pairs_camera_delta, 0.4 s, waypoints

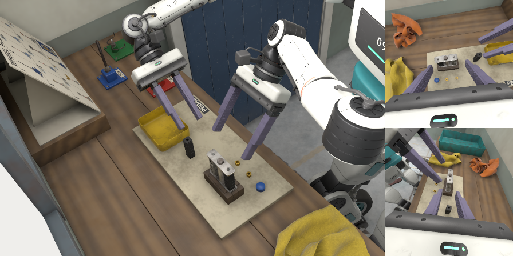R -9 -20 1004, 51 86 -3, -83 48 -29, 40. L 92 28 951, -39 83 41, -55 -56 61, 100. Camera 876, -14 -67 -73

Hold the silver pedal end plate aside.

R: position x=+0 y=+0 z=+0 | L: position x=-9 y=+5 z=-18 rotation rx=-3.5 ry=-3.4 rz=+3.9
